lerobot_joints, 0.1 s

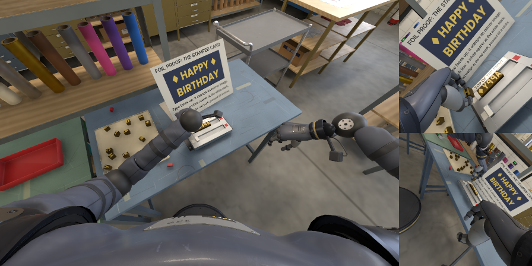R joints 3 71 -19 112 99 -56 -55, 400 -300 133, 1 5 -100, 34 94 5, 21, tips 15 22 125, 15 72 126, 7 43 74, -10 40 66, -21 39 59. L joints 25 10 -47 103 -10 -95 62, 516 57 95, 4 1 -100, -95 -30 -4, 10, tips 15 -30 124, 16 -64 125, 7 -45 63, -10 -42 56, -22 -42 51. Torso joints 830. Base. Camera 119 2 676, 52 2 -85, 3 -100 0
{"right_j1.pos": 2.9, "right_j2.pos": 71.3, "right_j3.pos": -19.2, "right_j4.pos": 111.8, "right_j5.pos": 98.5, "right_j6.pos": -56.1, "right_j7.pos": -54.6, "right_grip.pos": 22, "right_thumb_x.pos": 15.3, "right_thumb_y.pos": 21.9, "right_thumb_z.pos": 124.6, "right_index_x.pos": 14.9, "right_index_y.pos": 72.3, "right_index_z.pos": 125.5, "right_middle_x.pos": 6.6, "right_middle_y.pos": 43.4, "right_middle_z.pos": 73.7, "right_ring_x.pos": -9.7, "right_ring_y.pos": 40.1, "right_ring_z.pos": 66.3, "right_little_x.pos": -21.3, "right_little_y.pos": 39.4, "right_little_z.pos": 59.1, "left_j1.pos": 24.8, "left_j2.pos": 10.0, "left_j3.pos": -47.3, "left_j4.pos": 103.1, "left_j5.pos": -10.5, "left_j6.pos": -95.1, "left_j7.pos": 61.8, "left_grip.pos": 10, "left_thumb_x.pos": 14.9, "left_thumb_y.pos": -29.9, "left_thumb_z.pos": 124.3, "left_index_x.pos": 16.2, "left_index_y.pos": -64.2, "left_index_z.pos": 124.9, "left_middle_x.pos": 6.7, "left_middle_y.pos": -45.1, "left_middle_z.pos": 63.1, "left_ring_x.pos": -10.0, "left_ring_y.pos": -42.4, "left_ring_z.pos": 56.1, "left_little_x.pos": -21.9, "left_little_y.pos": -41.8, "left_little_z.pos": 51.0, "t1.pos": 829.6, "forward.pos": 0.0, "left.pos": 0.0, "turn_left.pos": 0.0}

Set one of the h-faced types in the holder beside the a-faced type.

{"right_j1.pos": 2.9, "right_j2.pos": 71.4, "right_j3.pos": -19.1, "right_j4.pos": 111.8, "right_j5.pos": 98.6, "right_j6.pos": -56.0, "right_j7.pos": -54.6, "right_grip.pos": 22, "right_thumb_x.pos": 15.3, "right_thumb_y.pos": 22.1, "right_thumb_z.pos": 124.6, "right_index_x.pos": 14.8, "right_index_y.pos": 72.0, "right_index_z.pos": 125.5, "right_middle_x.pos": 6.5, "right_middle_y.pos": 43.5, "right_middle_z.pos": 73.9, "right_ring_x.pos": -9.8, "right_ring_y.pos": 40.1, "right_ring_z.pos": 66.4, "right_little_x.pos": -21.3, "right_little_y.pos": 39.7, "right_little_z.pos": 59.1, "left_j1.pos": 31.8, "left_j2.pos": -1.1, "left_j3.pos": -50.2, "left_j4.pos": 87.3, "left_j5.pos": -14.5, "left_j6.pos": -96.8, "left_j7.pos": 69.8, "left_grip.pos": 0, "left_thumb_x.pos": 16.9, "left_thumb_y.pos": -48.4, "left_thumb_z.pos": 118.3, "left_index_x.pos": 18.5, "left_index_y.pos": -46.2, "left_index_z.pos": 118.9, "left_middle_x.pos": 6.7, "left_middle_y.pos": -44.9, "left_middle_z.pos": 63.3, "left_ring_x.pos": -10.5, "left_ring_y.pos": -42.0, "left_ring_z.pos": 56.6, "left_little_x.pos": -21.3, "left_little_y.pos": -41.3, "left_little_z.pos": 51.3, "t1.pos": 829.3, "forward.pos": 0.0, "left.pos": 0.0, "turn_left.pos": 0.0}
